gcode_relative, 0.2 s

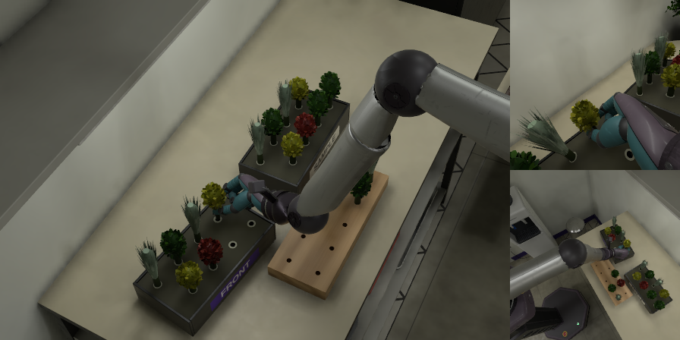R 746 -19 105, 72 36 -59, 45 -89 0, 1, tips 16 36 125, 16 60 126, 6 44 66, -10 41 58, -21 38 53. Base. Camera 282 682 1257, 29 -55 -78, -91 -40 -6

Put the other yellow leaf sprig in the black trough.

G91 G1 X-0.2 Y-0.3 Z-0.8 A0.0 B0.0 C0.0 S0.0
